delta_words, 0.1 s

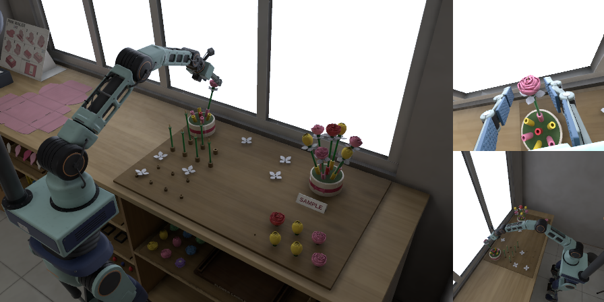R -95 894 1739, 26 70 67, 87 13 -47, 64. Base. Camera 1152, -2 60 80, 100 3 0

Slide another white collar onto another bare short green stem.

R right 6 up 6 near 26 tipnear 1 cw 2 B500500500
